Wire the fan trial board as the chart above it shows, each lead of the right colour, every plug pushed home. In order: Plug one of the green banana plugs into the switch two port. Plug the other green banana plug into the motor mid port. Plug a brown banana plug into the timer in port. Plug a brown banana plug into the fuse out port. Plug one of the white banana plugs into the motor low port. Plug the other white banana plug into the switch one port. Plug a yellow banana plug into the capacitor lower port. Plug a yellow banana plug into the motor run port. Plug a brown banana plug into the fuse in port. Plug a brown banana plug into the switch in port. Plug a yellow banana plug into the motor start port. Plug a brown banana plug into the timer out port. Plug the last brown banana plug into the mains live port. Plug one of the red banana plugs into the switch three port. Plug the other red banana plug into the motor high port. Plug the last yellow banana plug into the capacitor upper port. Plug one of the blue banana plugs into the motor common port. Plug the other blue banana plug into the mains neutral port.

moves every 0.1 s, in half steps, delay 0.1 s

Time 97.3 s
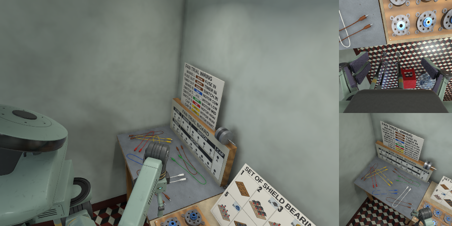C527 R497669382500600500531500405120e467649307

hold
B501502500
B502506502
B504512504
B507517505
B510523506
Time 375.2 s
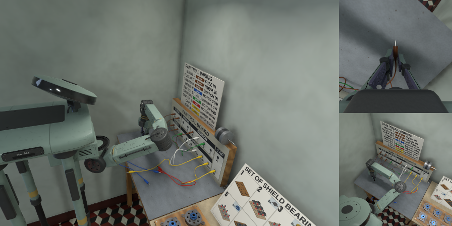C527 R468696533494599489413500549011e499644454

R554456516497420499500
R554462516497418499500
R554466516497418499500e497494521
R557464516497418499500e492484514
R554464516498418497500
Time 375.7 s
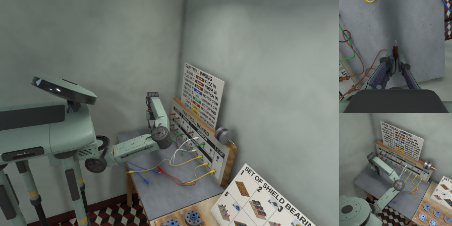C527 R483685537502599486402499478010e500646460

R553466514498418497500e493486504
R555468513499418498500e491478496
R555466513499418498500
R555466513501420497500
R556466515501418497500
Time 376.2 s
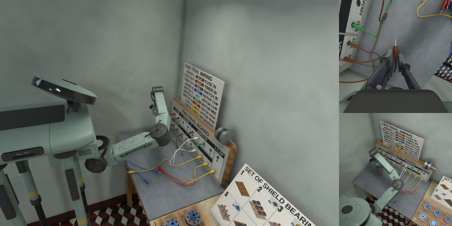C527 R497675541513599491443500418011e498642461

R556466515500418496500
R555466513500418496500
R557470512501420497500
R561476514501424497500
R560500517501436497500
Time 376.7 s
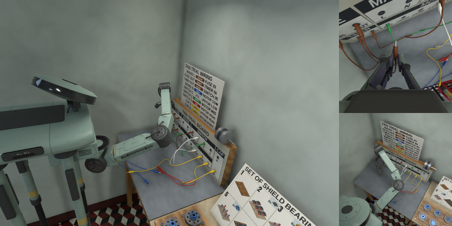C527 R512667544518598503514501401011e499644460

R554522518501452497500
R540532515501474497500
R525528510
R510514505
hold
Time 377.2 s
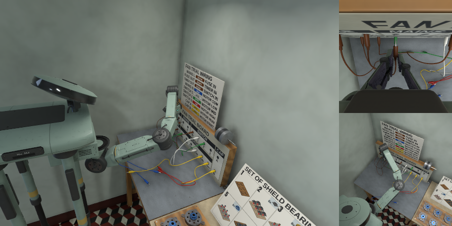C527 R523672548517598508542500409011e501649461

hold
R500500500500498500500
hold
hold
hold
R502500503497502507500
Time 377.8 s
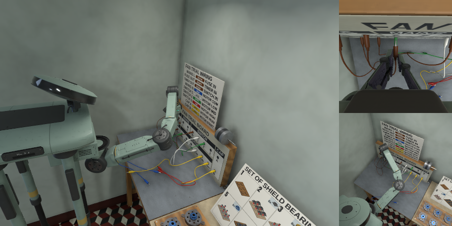C527 R524672548517598509543500410011e501649461

R505498504495502510500e494488520
R508498505495500510500
R510496505e491482508
R510498505
R510498505
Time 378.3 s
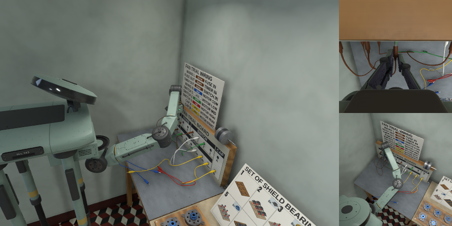C527 R525672549511599505542500409011e499647465

R509502504502500499500
R509502504501500497500
R510500505503500493500
R510500505505500492500
R510500505505500492500
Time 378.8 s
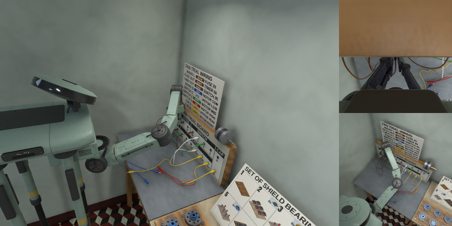C527 R527672550513599506542500409011e499646466

R513500506
R514500508
R517500508502500496500
R513500506
hold
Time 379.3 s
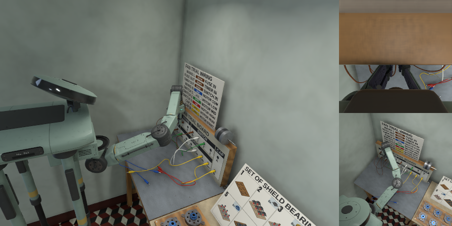C527 R529671551515599507542500409011e499646466

R510502505
R507502503
R504502502
R500502500
R498500501
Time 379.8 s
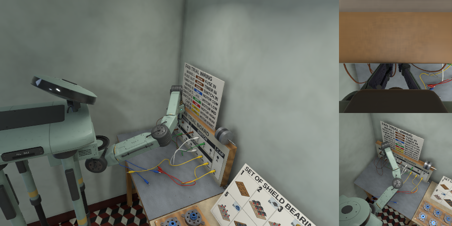C527 R529672551516598508542500409010e499646465

hold
R500500500
hold
R500500500500500500515
hold
hold
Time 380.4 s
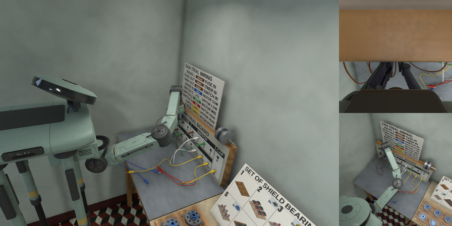C527 R529672551517598508542500409015e499646465

hold
hold
hold
R492488495500502500515
R481474488500508500500
R471464476500526500500
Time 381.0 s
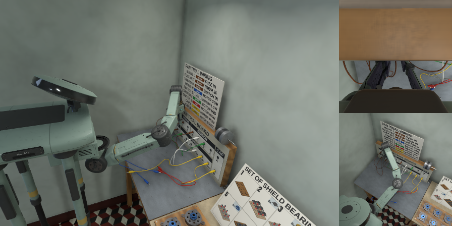C527 R529671550517598508541500409026e499646464

R467464462498548501500
R470478455499564503500
R473490453499574503500
R481504455499576503500
R484510458499576503500
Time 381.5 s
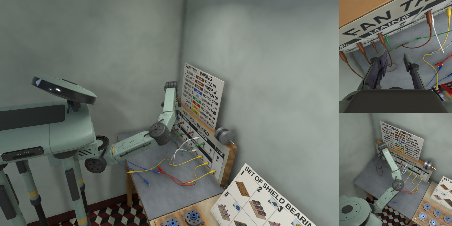C527 R520664540518598499491501400041e496638457

R485512457501578502500
R485512457500576500500
R485512457498578501500
R485514457499578503500
R487514456501578502500
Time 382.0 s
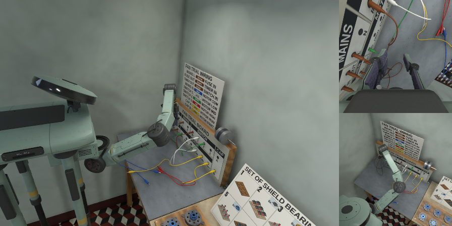C527 R516667530513598489433501426041e495636452

R487514456501576502500
R485514457501576502500
R485516457501578502500
R487516456501576502500
R486516455500578500500
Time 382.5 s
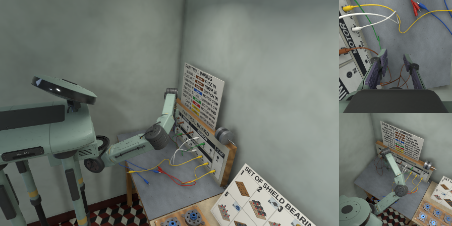C527 R513671518502599484401501488041e493633442

R484514456500576500500e494504452
R485514457502576499500e496514448
R486516455503578501500e488506444
R486516455501576502500e491514444
R486514455500576500500e488514444
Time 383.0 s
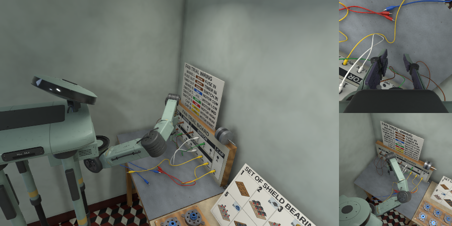C527 R508676505491599489421500562041e490634425

R486516455500578500500e487518442
R485514453500578500500e481516439
R484514456500576500500e476510442
R486516455500576500500e476518439
R484514456500576500500e468512437
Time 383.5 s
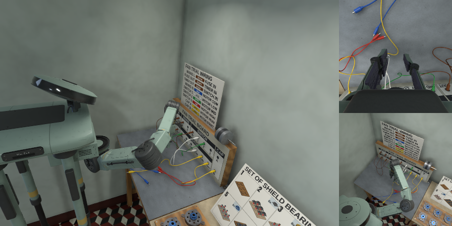C527 R505679494487599496474500597041e486637412

R483514454500576500500e462508439
R483514454500578500500e463516441
R484520456500574500500e461516444
R485526457498570501500e467526447
R487536464498562501500e469524454
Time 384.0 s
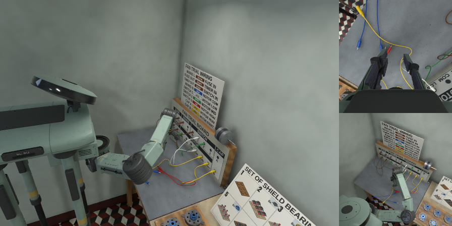C527 R500684482489599506543500590041e476641395

R490542473500548500500e471516464
R495538484500528500500
R496528493498512501500
R498518497
hold
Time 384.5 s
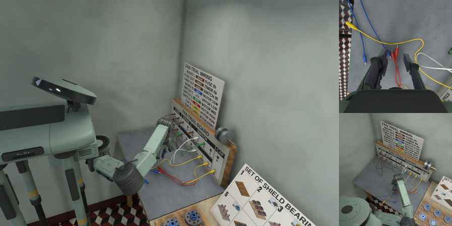C527 R498693475491599509573500568041e470645387

hold
hold
R497508511500504500485
R494520520500508500500
R489534528500512500500e522518510
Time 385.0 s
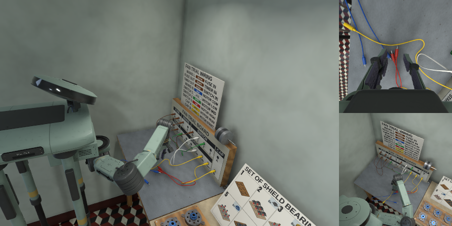C527 R497695477491599509574501567039e470645387

R487542529502512499500e531540509
R492550521500508500500e526538505
R496550509500504500500e514524503
R499542503e506518499
R500530500
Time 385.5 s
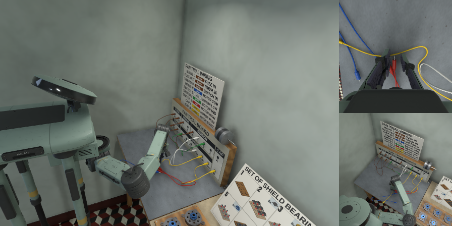C527 R495707482492599509579501561026e476652389

R502516503
R505506504
R513502506500506500500
R520500509500512500500
R521500511500514500500
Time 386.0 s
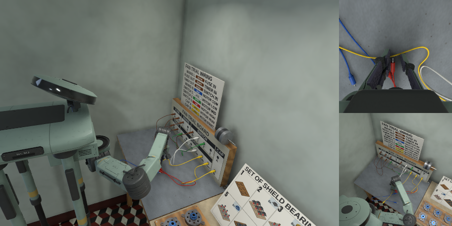C527 R498710483492599510582501558026e478653390

R522500512499514498500
R522500512499514498500
R518500510500512500500
R509500504502510499500
R499500498502506499500
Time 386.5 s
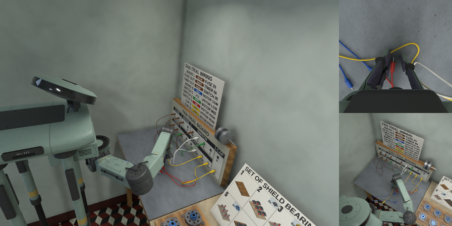C527 R503710486494599511588500548026e480652393

R495498496500504500500
hold
R500500500500500500500
hold
hold
R500498500
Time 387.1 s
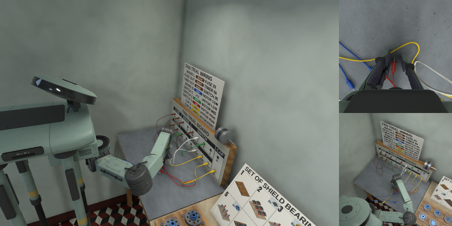C527 R502710485494599511589500547026e479651392

R502494499
R504496491500502500500
R507498481500506500500
R510500475500508500500
R514500473500508500500
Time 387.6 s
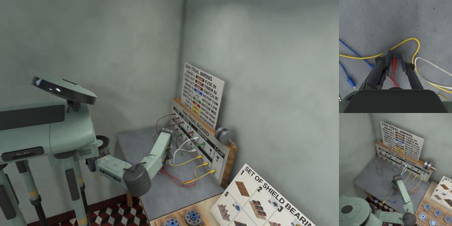C527 R503710483494599511590500544026e477651391

R512502474500508500500
R511502476500506500500
R509502480500506500500
R507504484
R503506489500504500500
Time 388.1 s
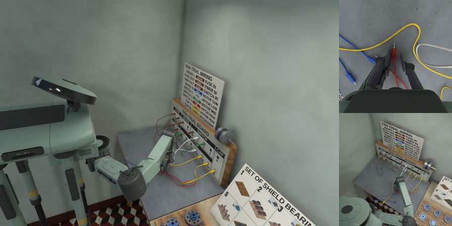C527 R506710476495599512592500538026e473652386

R501506494
hold
hold
hold
R500500500500500500474
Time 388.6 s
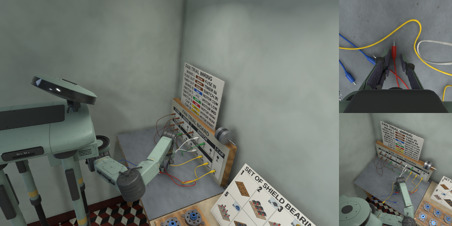C527 R507711475495599512593500537026e472652386

hold
hold
hold
hold
hold
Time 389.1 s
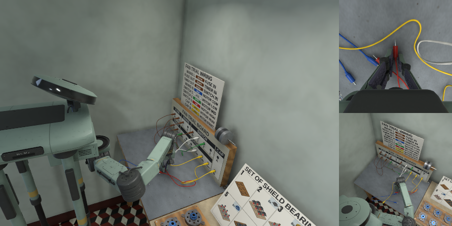C527 R507711475495599512593500537011e472652386

hold
hold
hold
hold
R500484500500496500500e502500503
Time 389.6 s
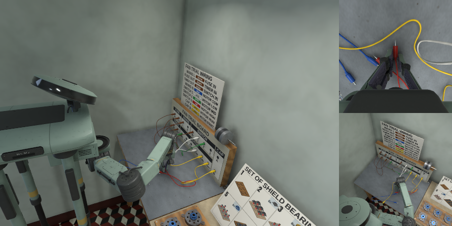C527 R507711475495599512593500537011e472652386

R500464500500490500500e501492506
R498440501500470500500e506490510
R497426502497448499500e515490517
R493430504497430499500
R492444505498422501500
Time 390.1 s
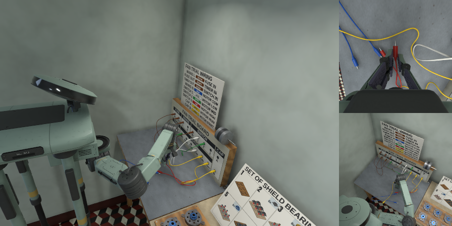C527 R506696476492599509575500566011e475651389

R493454504500420500500
R492462503500420500500
R490468504499420498500e514486522
R492472505499420498500e512482523
R492472505500420500500e505474520
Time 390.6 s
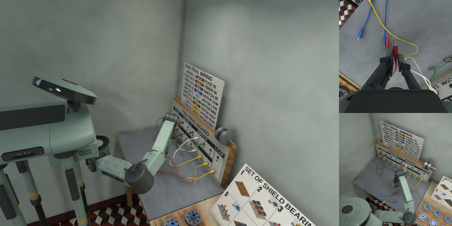C527 R504686477489599501510500599011e480650395

R492474503500420500500e507480519
R492476503499420498500e506484517
R490480504500422500500e504484514
R492478505500420500500e502482515
R489476505500420500500e498478513
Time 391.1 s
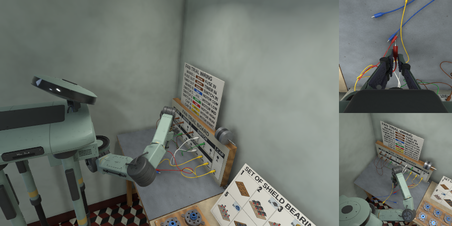C527 R502680478491599494447500585011e481646398

R489478505500420500500e506492513
R489476505500420500500e500484512
R490476506500422500500e502488511
R490474506498420501500e495478510
R490474506498418501500e503490512
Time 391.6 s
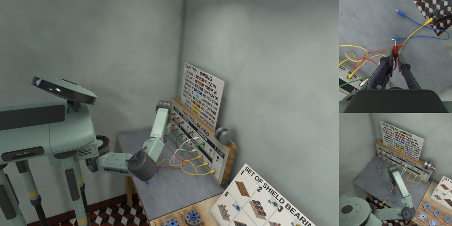C527 R498673479498599489402501520011e481641402

R490474506498422501500e499488510
R488472507497420499500e499486510
R486470508494422499500e506492513
R486468508494420499500e506492513
R487468510496420498500e496486509
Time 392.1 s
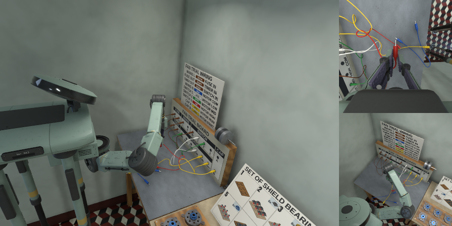C527 R495665481508599488414501449011e482638405

R486464511496420498500e492480505
R484462512495420496500e492482505
R485462514496420493500e493486504
R485460514496420490500e493488504
R483454518496422490500e496490505
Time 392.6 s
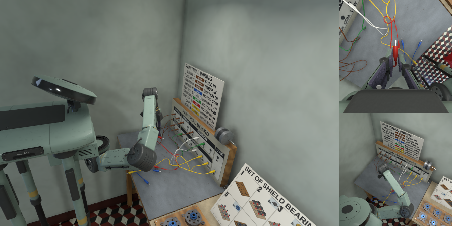C527 R491655485520598494470501405011e480634406

R480450522497422488500e500492507
R478444525501424483500e505496511
R475436532503424479500e497490507
R470430540509428476500e494486506
R467422546512430474500e505492516
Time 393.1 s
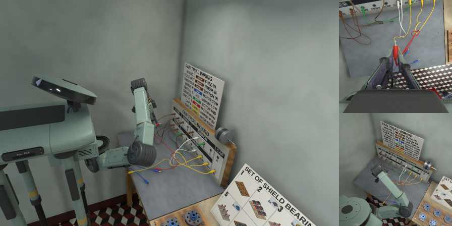C527 R486641491533594512533500406011e480632408

R465416550518434472500
R467416553521440473500
R467416556526448474500
R467418556527456476500
R471426551528464480500
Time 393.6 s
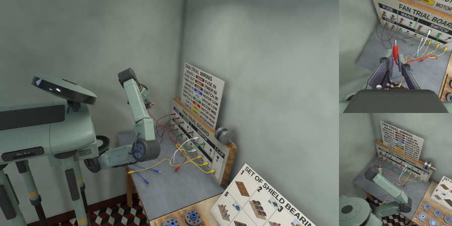C527 R476617506538577551580500440011e484631417

R476436545525470484500
R483454534520480490500
R488470522513488494500
R493486511507494496500
hold
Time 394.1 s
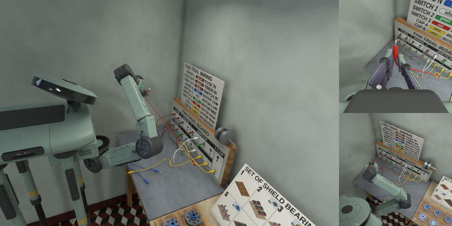C527 R472606514535564568589500455011e487631422

hold
hold
hold
hold
hold
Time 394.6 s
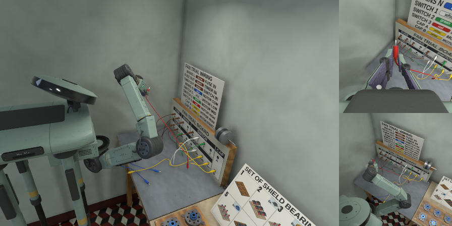C527 R472606514535564568589500455011e487632422

hold
hold
hold
hold
R498496501
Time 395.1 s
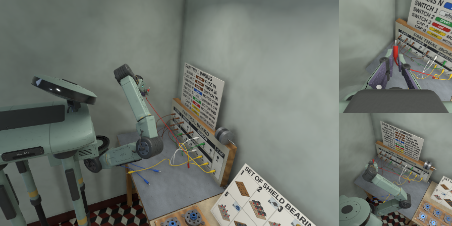C527 R472606514535564568589500455011e487632422

R496494505503498501500
R495492508504498500500
R495492508503498498500
R495492508503498498500
R494492509
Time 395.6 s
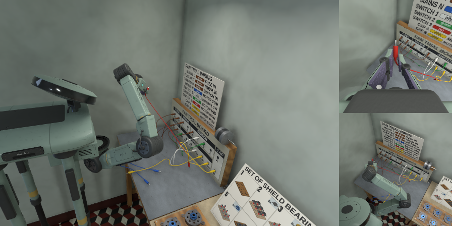C527 R471604516535563570590500456011e487631422

R495492508503498498500
R495492508
R495492508504498500500
R494490509
R495492508503498498500
